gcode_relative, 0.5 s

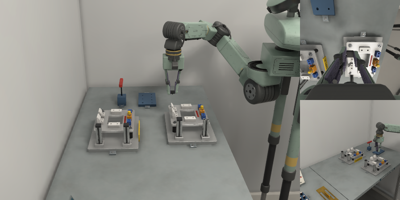R 594 27 136, 1 0 -100, -99 -14 -1, 19. Base. Camera 527 1350 669, 11 -91 -40, -99 -12 -1

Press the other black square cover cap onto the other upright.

G91 G1 X-69.2 Y91.6 Z-0.1 A0.0 B0.0 C0.0 S0.1
